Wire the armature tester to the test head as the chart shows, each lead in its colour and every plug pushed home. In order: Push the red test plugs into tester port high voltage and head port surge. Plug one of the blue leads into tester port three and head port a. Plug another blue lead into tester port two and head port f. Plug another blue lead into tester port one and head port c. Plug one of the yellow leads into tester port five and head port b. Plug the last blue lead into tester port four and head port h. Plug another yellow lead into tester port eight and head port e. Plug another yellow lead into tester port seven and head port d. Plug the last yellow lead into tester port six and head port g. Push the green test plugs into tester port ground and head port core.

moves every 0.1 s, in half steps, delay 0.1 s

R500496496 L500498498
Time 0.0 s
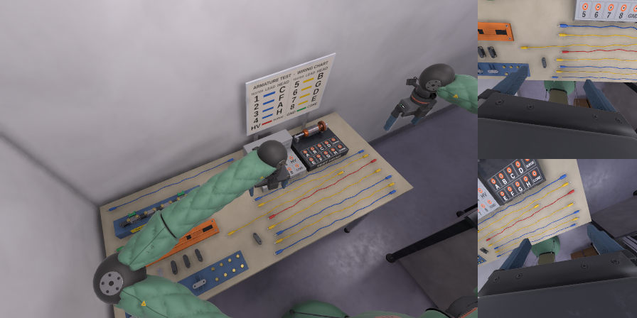C555 R653674412500600500597500525110e749640332 L521691351500600500597500525110e425654271

B495501504
B483503513
L497496492 B467504524
B453505533
B447505539
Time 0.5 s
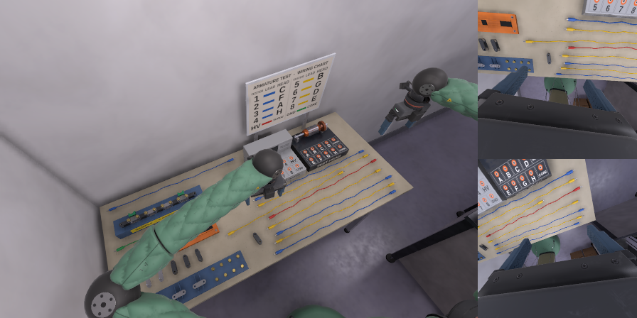C555 R643674403500600500595500531110e744639328 L515691335500600499595500531110e423654248

R499494494 B448506539
B459506530
B475504518
hold
hold
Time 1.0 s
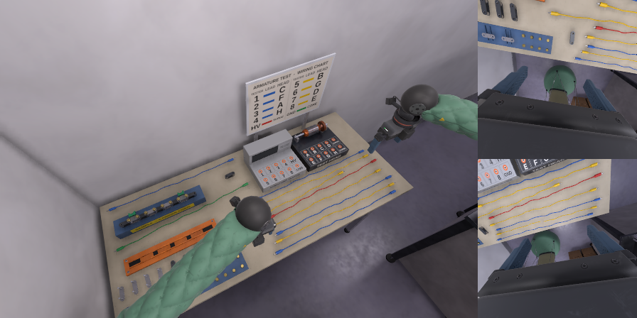C555 R628674387500600500592500540110e734640324 L506691307500600500592500540110e424654216

hold
hold
hold
hold
hold
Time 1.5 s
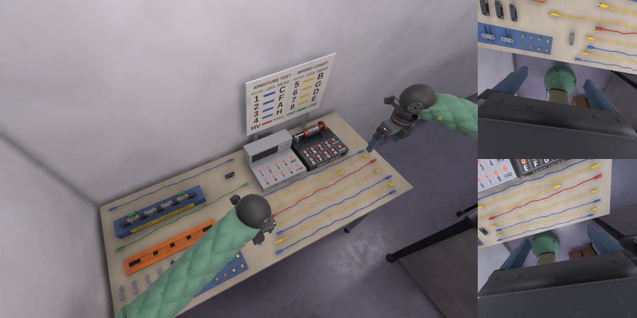C555 R628673387500600500592500540110e735640323 L507690307500600500592500540110e424654215

hold
hold
hold
hold
R499492494 L499494494
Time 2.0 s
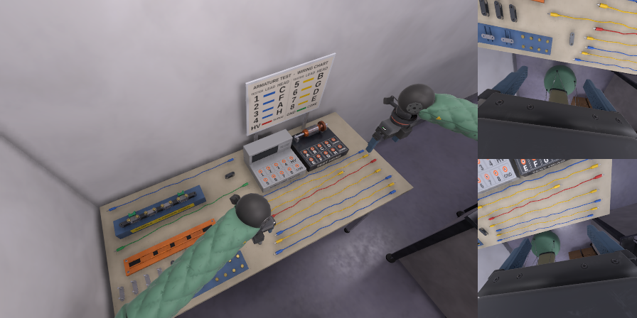C555 R628674388500600500592500540110e735640323 L507691308500600500592500539110e424654215

R500488496e487492510 L500490496e501496510
R498484498e487484510 L498484498e501488510
R500476498e489476509 L500476500e501480510
R500470496e489472509 L500470498e501476510
R500460496e489464509 L500462496e501470508
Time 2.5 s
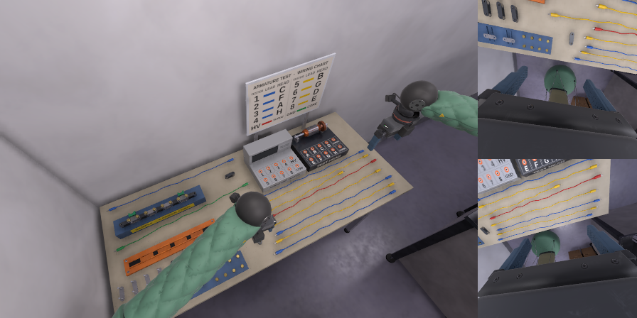C555 R628670388500600500592500540110e735635324 L507686309500600500592500539110e424649215

R500454496e487458510 L500456496e501462508
R500450496e487456510 L500452496e501460510
R500446498e487452510 L500446498e503458510
R500442498e485450508 L500442498e503456510
R500448496e487456508 L500450496e503460508
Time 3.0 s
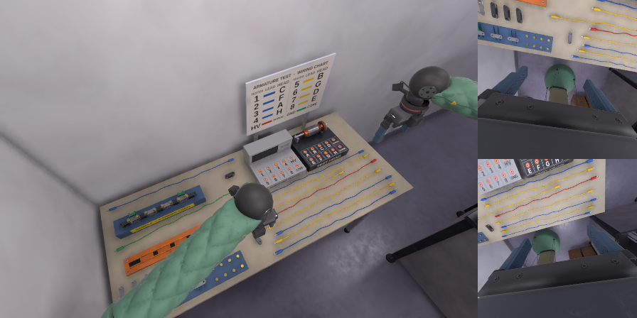C555 R628657388500600500592500540110e735623323 L507674308500600500592500540110e424638215

R500454496e487460510 L500456496e501464508
R498456498e487460510 L500458496e501464510
R498454498e487458510 L500454498e501462510
R500456496e487458510 L500456498e501462510
R500456496e489458509 L500456496e501462510
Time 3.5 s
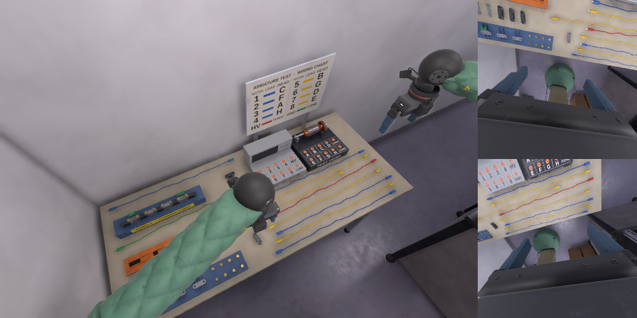C555 R628646388500600500592500540110e735613323 L507663308500600500592500540110e424627215

R500454496e487456510 L500454496e501462508
R500452496e487456510 L498454496e501462510
R500456496e487458510 L498458496e501462510
R500452498e487456510 L500454498e501460510
R500454496e487456510 L500454498e501460510
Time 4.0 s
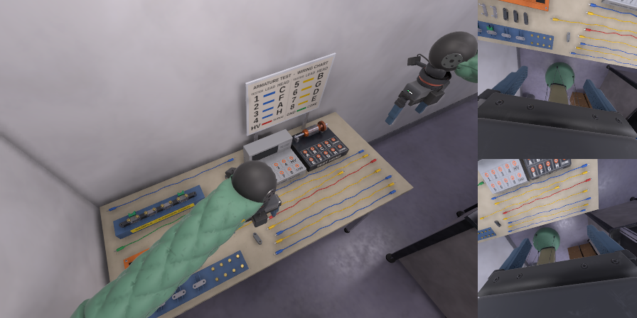C555 R628635388500600500592500540110e735602323 L507651308500600500592500539110e424616215

R500454496e487456510 L500456496e501462510
R500452496e487454510 L500454496e501460510
R498452496e487454510 L500454496e501458510
R498450496e485452510 L500450496e501458510
R500452496e487454510 L500452496e501460510
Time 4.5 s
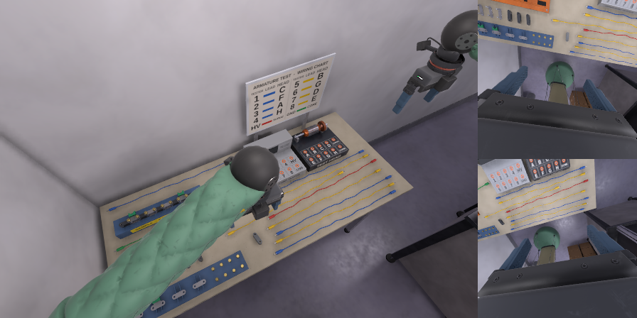C555 R628623388500600500592500540110e735590323 L507640308500600500592500539110e424604215

R500450496e487454510 L500450498e501458510
R500452496e487454510 L500454498e501458510
R500450496e485454510 L500452496e501458510
R500452496e485454510 L500454496e501460510
R500456496e485456510 L498456496e501462510
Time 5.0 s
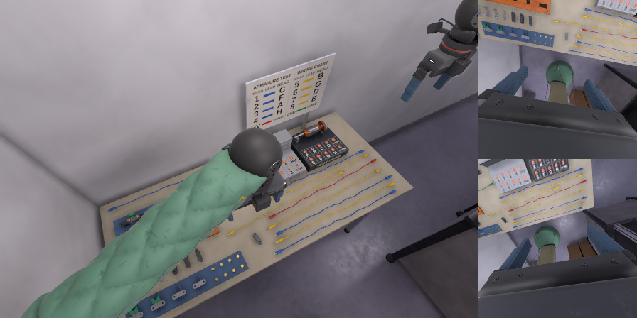C555 R628611388500600500592500540110e735578323 L507628308500600500592500540110e424592215

R500454496e485458510 L498456496e501462510
R500454496e485458512 L500456496e501464510
R498454496e485456512 L500454496e501462512
R498454496e485454512 L500454496e501460512
R500450496e485452510 L500450496e501458510
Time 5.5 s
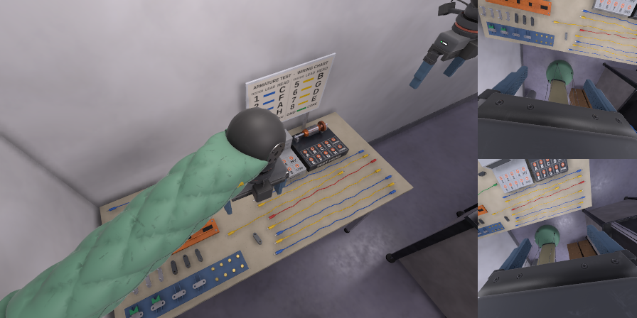C555 R628600388500600500592500540110e735567323 L507617308500600500592500539110e424581215

R500450496e485454510 L500452496e503458510
R500454496e485456510 L500454496e503462510
R500458496e485460512 L500458496e501464512
R500454496e485456512 L500454498e501462512
R500452496e485454510 L500454498e501460512
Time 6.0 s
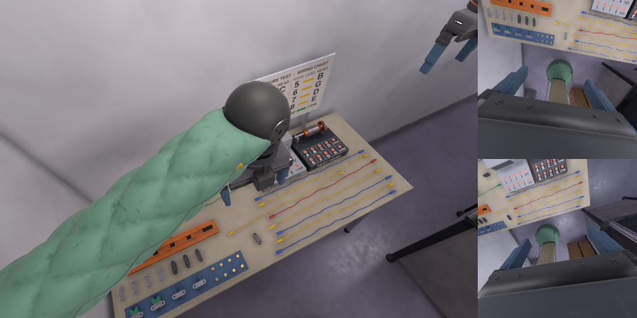C555 R628589388500600500592500540110e735556323 L507606308500600500592500539110e424570215

R498452496e485454510 L498454496e501462510
R498452496e485456512 L498454496e501460510
R500452496e485454512 L500454496e501460510
R500458496e487454510 L500458496e501460512
R500464496e487458512 L500464496e501464510
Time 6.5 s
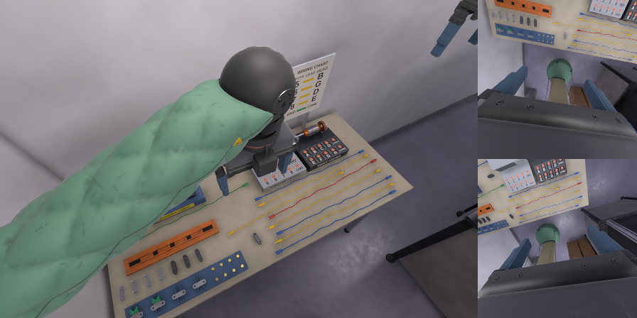C555 R628578388500600500592500540110e735545323 L507595309500600500592500539110e424559215

R499472494e485468512 L500472496e501474510
R500480496e485480512 L500480496e501486512
R498486496e483488512 L498488496e501496512
hold
hold
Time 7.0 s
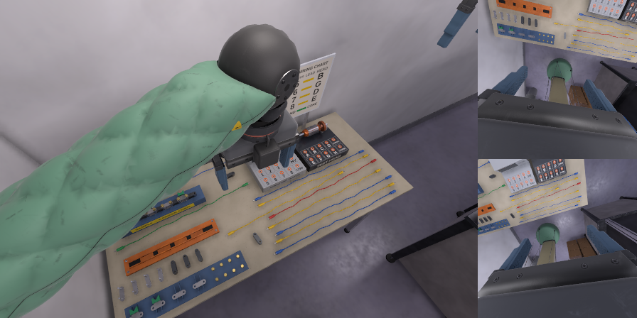C555 R628574388500600500592500540110e735540323 L507591309500600500592500539110e423554215

L500496496
hold
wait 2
L502498498500498498500
R500496496 L504504504500496496500
L509510509501494492500e504506516
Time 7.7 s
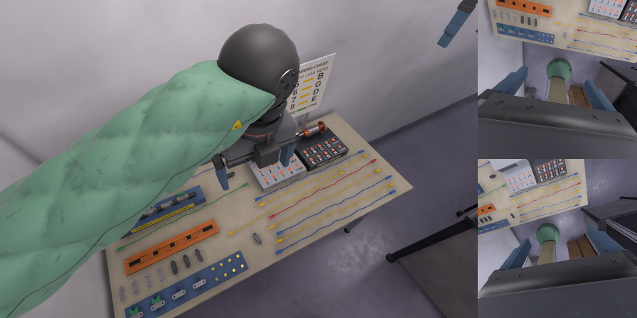C555 R628574388500600500592500540110e736540323 L507591309501600500591499541110e423554215

L516518516501490488500e502508516
L521522524502486482500e504508520
L525526529502482478500e503514524
L530532535501478476500e503518526
L533536543501474472500e503522530
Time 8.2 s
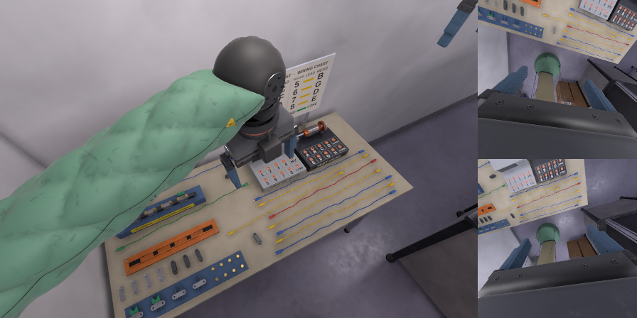C555 R628574388500600500592500540110e736540323 L513598316517599501584485553110e424556218

L536538550498470468500e506520534
L536540554498466464500e506518532
L537544562498460462500e506524534
L534544567498456462500e504530534
L531546575495452458500e506530538
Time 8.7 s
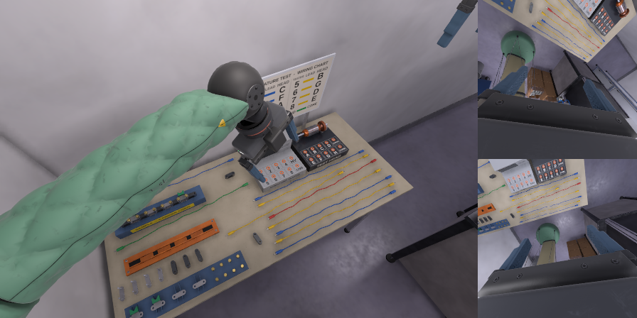C555 R628574388500600500592500540110e736540323 L523610332545589509554465576110e425561224

L525546580493450457500e506530538
L516548585491446457500e509532541
L508554590491440455500e506536538
L496554593491438457500e506538536
L483560597489436455500e508540539
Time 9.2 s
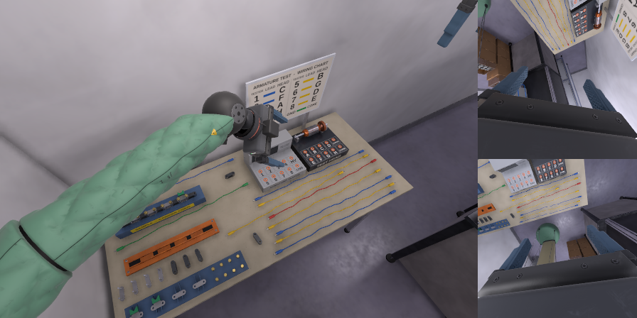C555 R628574388500600500592500540110e736540323 L527624355566569530497463593110e426567231

L471560596489436457500e511538541
L458564593489434457500e511542541
L448568588489434459500e508546535
L433574582489432459500e510546537
L424574573492436463500
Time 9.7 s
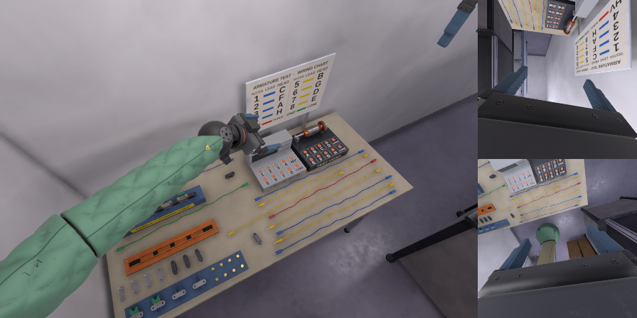C555 R628574388500600500592500540110e736540323 L516642380562549562436486576110e427574237

L417574564494436466500
L410580556496436468500
L406574545497440470500
L405574533499444472500
L404570525501446476500e511548529
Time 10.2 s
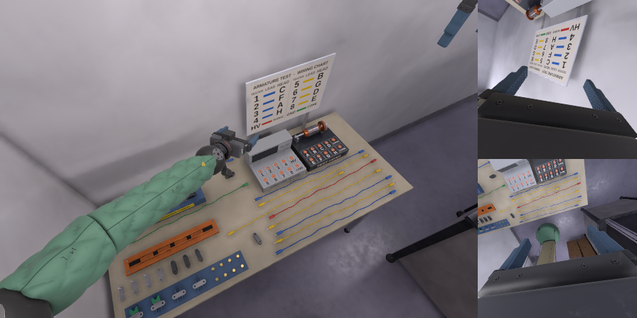C555 R628574388500600500592500540110e736540323 L494661394535538586406511533110e429582242

L407568515502450480500e514540531
L414558508502456482500e513530527
L420554501502460484500e513534527
L429544498505464487500e513530525
L437538495505468491500e513530525
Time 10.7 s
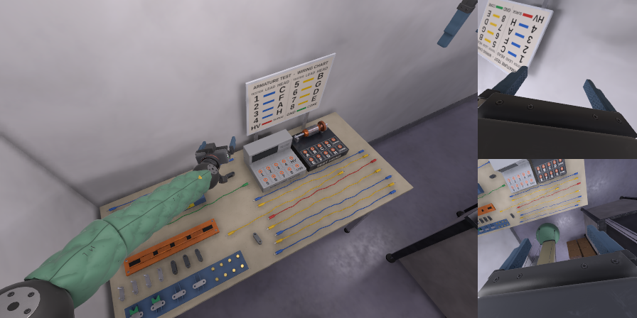C555 R628574388500600500592500540110e736540323 L472677397506533594404527496110e430589246

L449528494505474493500e513524523
L459526491503480494500e513524523
L471516491502486496500
L481506494502492498500
L489500495
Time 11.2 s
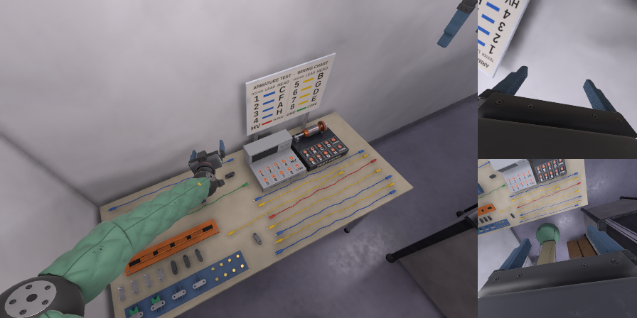C555 R628574388500600500592500540110e736540323 L463683396492531595407532482110e431591247

L496498496500498500500
hold
hold
hold
hold
L497496494
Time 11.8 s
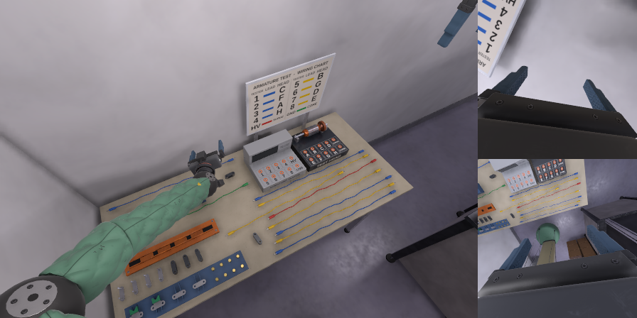C555 R628574388500600500592500540110e736540323 L463684396491531595407531481110e431591247

L497494492
hold
hold
hold
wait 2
R494500497500500502500
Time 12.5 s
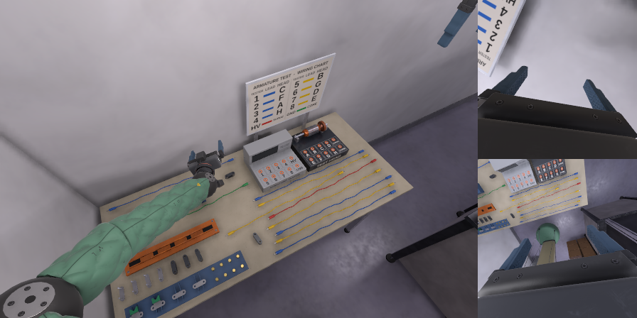C555 R628574388500600500592500540110e736540323 L462683396491531595407531481110e431591247

R486506498498502504500
R478516498499504508500
R468524500497506510500e480504520
R460528499498508514500e476506523
R450534500496510519500e475510525
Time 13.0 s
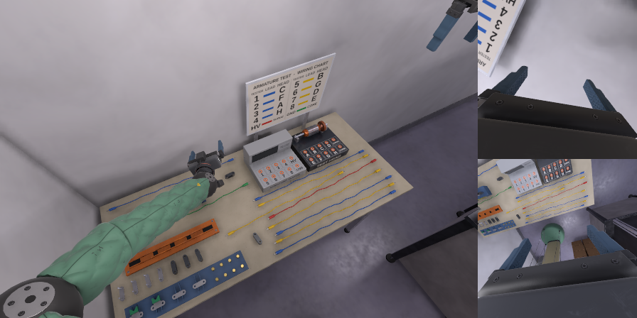C555 R622579389492600498593508536110e735542325 L462683396491531595407531481110e431591247

R445542498494512521500e477520527
R437546499493516525500e473522531
R429550498491518527500e472528533
R425552498487520530500e470530534
R419554497485524532500e470532534
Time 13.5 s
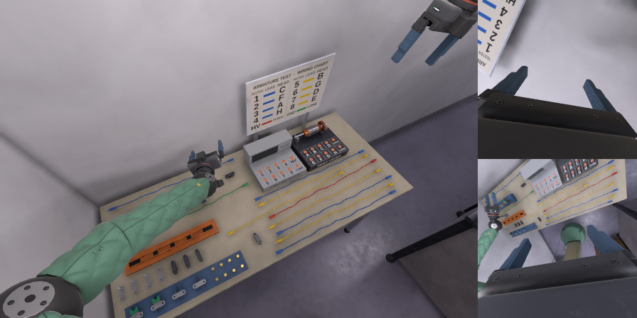C555 R605592390470595493593530521110e732548330 L462683396491531595407531481110e431591247

R415556496484528534500e470536536
R411556496482530536500e472542535
R411556498478532537500e470544536
R413554498474536537500e468548536
R415554499472538539500e470554536
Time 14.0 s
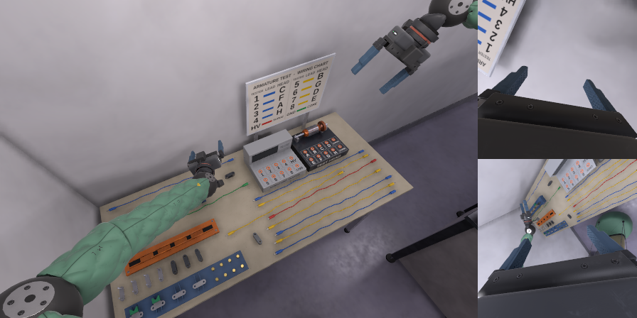C555 R583608390441580490581558488110e729557336 L462683396491531595407531481110e431591247

R418552503470542540500e470558536
R424550509466544538500e472560533
R431552512464546538500e471560531
R439554515462548538500
R448552520462548537500
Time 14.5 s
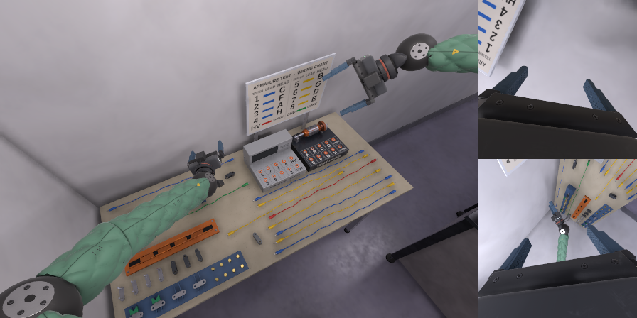C555 R565622394416553498545569443110e725570341 L462683396491531595407531481110e431591247

R459554525460548535500
R469558528459550533500
R481562528459550533500
R491564529459550533500
R501568530461550529500
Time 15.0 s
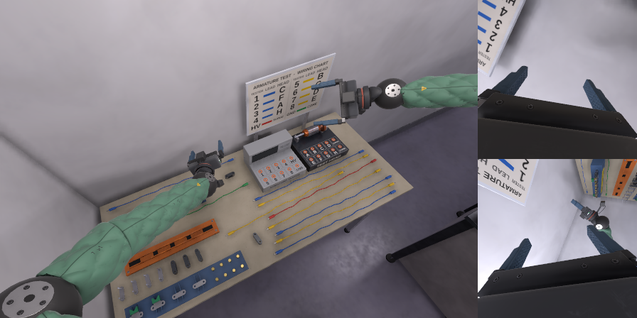C555 R558638402407530522495548412110e723585345 L462683396491531595407532481110e431591247

R509570529463550526500
R515570526465548526500e477570513
R523574524466546524500e479568510
R528574519470544521500e481562508
R534570514474542519500e483558506
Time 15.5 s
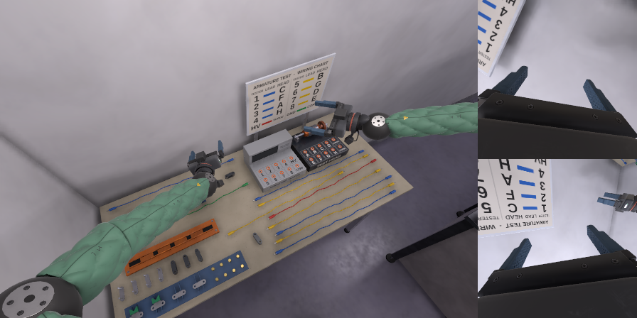C555 R562657409417522552450514414110e721599346 L462683396491531595407532481110e431591247

R537570510476540519500e481554506
R537564508478538517500e484550504
R537560504479534514500e482546504
R534552502483530512500e484536504
R534550498487526510500e484534504
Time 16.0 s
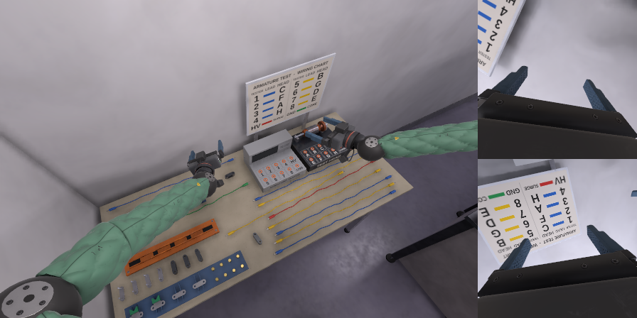C555 R572675412434524572425489435110e721609345 L462683396491531595407531481110e431591247

R530538497489522507500
R526534495491518505500
R520524496492514505500
R514516496496510502500
R506506497498506500500
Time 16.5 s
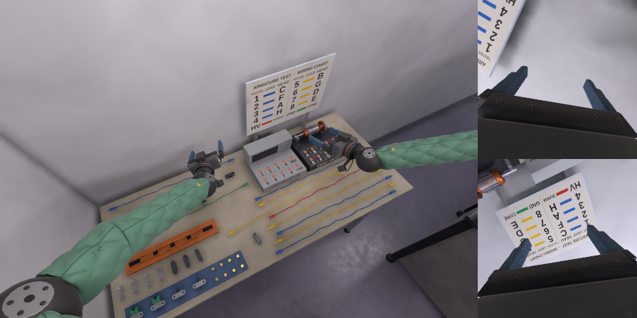C555 R578683411444526579417480448110e721615344 L462683396491531595407531481110e431591247

hold
hold
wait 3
R502496496
R501494494
hold
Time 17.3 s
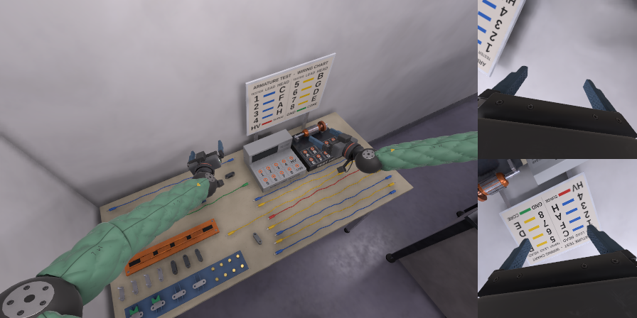C555 R578684411445527579416480449110e721615344 L462683396491531595407532481110e431591247

hold
R500496496
hold
R500498498500502500460 L502498496500500500460
R504500500500504500460 L505500493500496500460e508520513
R512504499498506500460 L511504493498492500460e510522517
R522512500498510498460 L519512490498488498460e510532517
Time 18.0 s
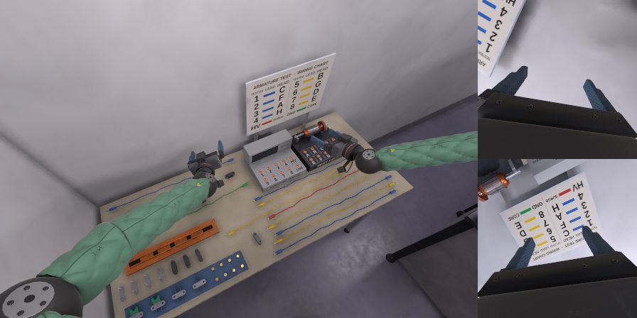C555 R579684411447527580415480450072e721615344 L463684395489531594407531479095e431592247

R530518503496516498460 L526516485496482498460e512536521
R541528505494522499478 L536528478494474499460e522538536
R547532509492526497500 L544528479492470499477e532528551
R555536510492530497500e483510508 L549538474492466499500e543524562
R559540509490532497500 L551540474490464499500
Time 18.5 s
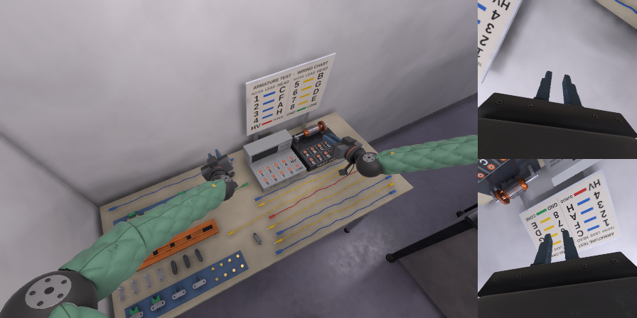C555 R589691413462532587408480467021e722617344 L471690391471537588414531459022e435598254

R559536509490534497500 L553536472490464497500
R561542507489534495500 L555540470490462497500
R559538507490532497500 L553540470490462497500
R559540509490532497500 L553538472489464495500
R559540509490534497500 L553540470491464495500e561548562
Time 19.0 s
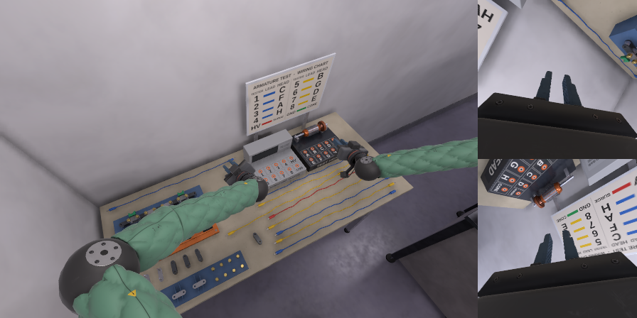C555 R604702416489541590402480497021e721621343 L485701385446545571433528431022e447605268

R557538508490534497500 L551538470491462495500
R559540507490532497500 L551540470489462495500
R559540507488532497500e479518506 L553540472489464495500
R559538507488532499500e479516506 L553540472491464495500
R559538507488534499500 L555540470491464493500
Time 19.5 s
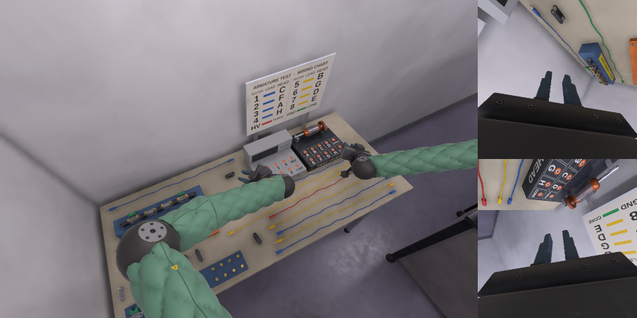C555 R620713419515550585405483527021e719624343 L499712378429553546460523411022e461618279

R561540507488532499500 L553538470489464493500e569548544
R561540507488532499500 L555540468489462493500e571544542
R561540507488532499500 L555538470491464493500e568552535
R559540507488532499500 L555540470491464491500e565564525
R559540507488532499500 L553542470491464491500e565568521
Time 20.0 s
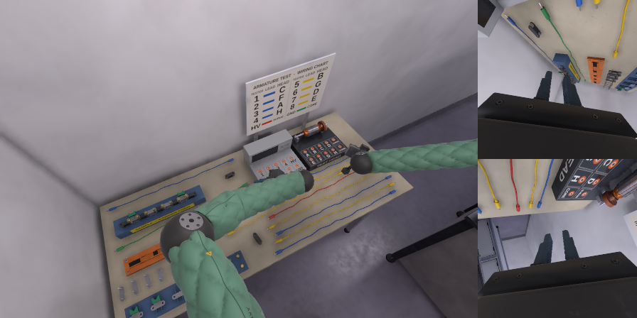C555 R636725422538559571417488555021e718629343 L513723370422560516492516402022e475630287

R559538507488532499500 L553540470491464491500e565562519
R561540507488532501500 L555540470493464491500e564568513
R561540509488532501500 L555540470493464491500e566556515
R561542507486532502500 L555542468491464491500e569534522
R559544507486530504500 L553542470493466489500e568512531
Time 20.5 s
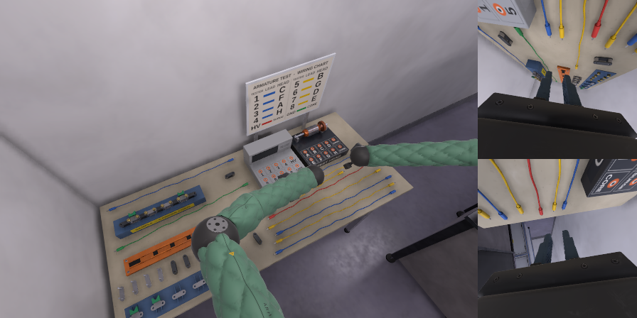C555 R652736424555566550436494577021e716634342 L528735363427567486526508404022e488642290

R553550508490526503500 L551552470493466489500e570514528
R543554507492520501500 L541558473495472491500e562530515
R531556505496512500500 L519562476497480494500e551546502
R521548506 L502558482500490496500
R510532501500500500500 L493540489500496498500
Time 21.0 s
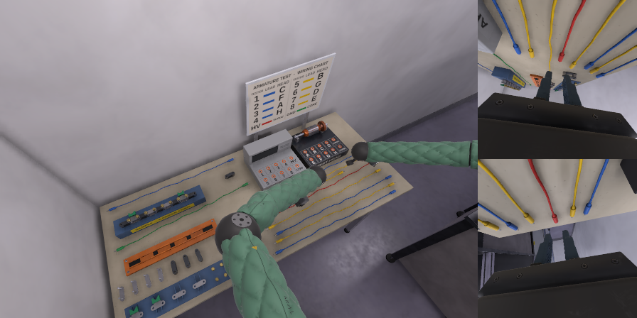C555 R664751427562571535452500588021e712641341 L537750357438570466548501413022e498648292

R504516500 L495524492
R502504498 L498508496
hold
hold
hold
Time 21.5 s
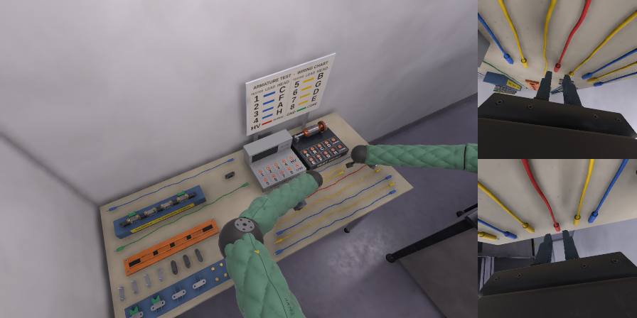C555 R665755427562571535451500587021e712642341 L537755356438571465549500413022e499650291

R506506503 L489506493
R515514506500502500500 L481516488
R521520508 L474524483
R519520508 L476522483
R517518508 L480520486
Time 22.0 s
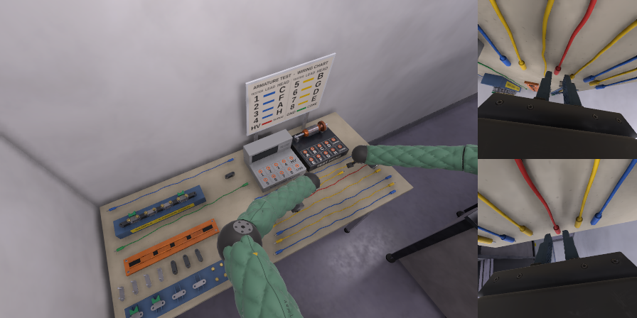C555 R668759429562571534452500588021e711644341 L533759354438571465549500413022e497653289

R511512505 L487514491
R504506502 L493508495
R502504498 L495504494
hold
R502498498500500500479 L498498496500500500478
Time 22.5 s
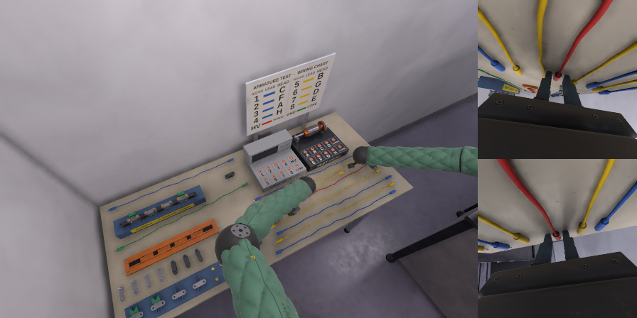C555 R671762430562571534452500588021e710646340 L531762353438571465549500413022e496654288

hold
R500498498
hold
hold
hold
hold
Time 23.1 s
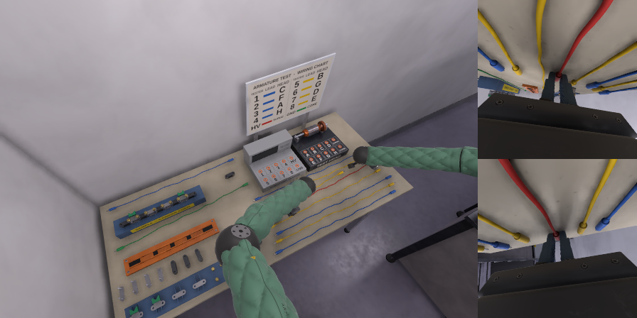C555 R671762430562571534452500588011e710646340 L531762353438571465549500413011e497654288

hold
R494478501497504506500 L501478506503496494500
R491454505493510513500 L502454514507492487500e487478506
R487422512488516521500e507468511 L503424524512488481500e466462502
R485404514487520528500e513460511 L505406528515484476500e455458495
R488394517487520532500e515462508 L501396530519482474500e449460492
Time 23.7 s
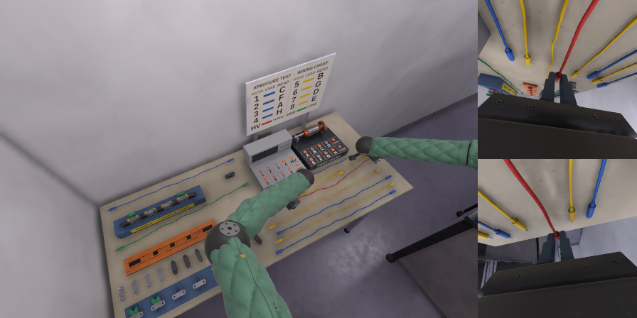C555 R668750433555581523461500592011e715639341 L532749357450580467556500417011e487647287

R486392520488522534500e513466507 L500390532521480473500e448458488
R488394521488522534500 L500392532521480473500e454462489
R487396524490522533500 L500396536521480473500e460468486
R483406526492522533500 L499404546523480473500e468476487
R480414533494522533500 L496412555523480473500e477480491
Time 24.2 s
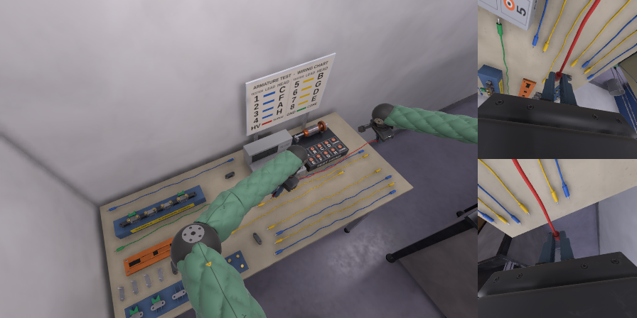C555 R665724439531595506480500598011e723628340 L532723368476594477569500428011e471636282

R472428539494522533500 L495428563525480475500
R467436546496522533500 L494438573526480477500
R460446553498520532500 L493450583528480479500
R456454559500520534500 L494460593530480479500
R451464568500522534500 L493472601530478481500e535512522
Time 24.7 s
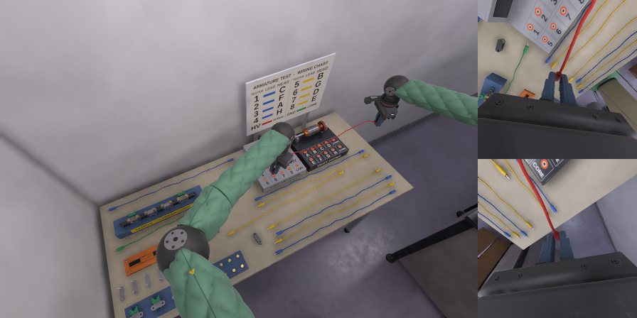C555 R656709453502600499498501600011e717627343 L531708389499600497581499442011e468634280

R448474572502522534500 L492482608530480482500e546510531
R442480579504522534500 L491486614532480482500e552514532
R442486577506522534500 L492490612534480482500e556520532
R439494565508522533500 L502496602534480484500e560526531
R443504545508522531500 L512504589535480486500e562530529
